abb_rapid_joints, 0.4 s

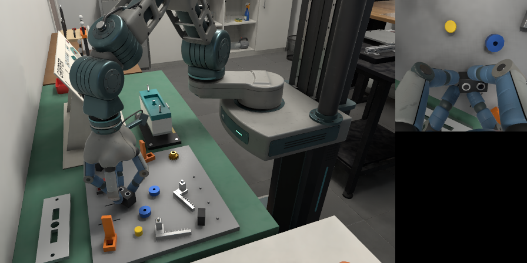R joints 24 -64 32 96 0 52 -38, 531 201 896, 0 0 -100, 21 98 1, 25, tips 0 -17 154, 26 0 157, 0 27 157, -16 0 153. Torso joints 590. Base. Camera 545 741 1359, -30 -80 -53, -93 36 -1
MoveAbsJ [24.1,-64.0,31.7,96.4,-0.2,51.6,-37.6], vmax, fine, tool0;
g_MoveTo 24.7;
Set_thumb [0.0,-17.2,154.2];
Set_index [26.4,0.0,156.9];
Set_middle [0.0,26.6,156.6];
Set_ring [-15.8,0.0,153.4];
Set_torso [590.3];
Set_base [0.0,0.0,0.0];

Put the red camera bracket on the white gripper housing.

MoveAbsJ [24.4,-63.2,32.4,96.4,-2.5,51.1,-35.9], vmax, fine, tool0;
g_MoveTo 9.7;
Set_thumb [0.0,-16.2,153.3];
Set_index [11.4,1.0,150.8];
Set_middle [0.0,11.5,150.4];
Set_ring [-11.5,0.0,151.5];
Set_base [0.1,0.0,0.0];
